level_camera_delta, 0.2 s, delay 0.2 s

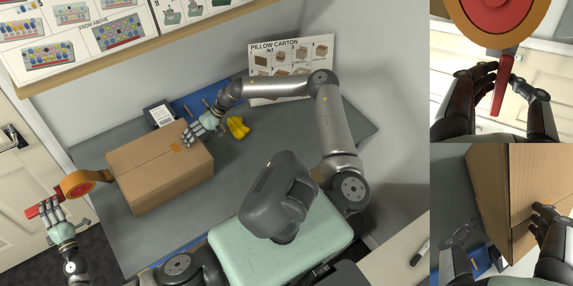R -61 1131 770, -49 83 -28, -71 -56 -43, 95, tips 0 -52 146, 23 60 146, 0 61 146, -23 60 146. L -556 1080 469, -48 -21 85, -4 98 22, 17, tips 0 19 144, 23 -13 145, 0 -15 146, -23 -18 146. Camera 1258, 0 83 56, 100 -1 0

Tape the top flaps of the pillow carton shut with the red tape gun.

R500508499501500497496t500500500i500495501m500496501r500494501 L500500501501500499485t500478490i500506498m500509496r500516493
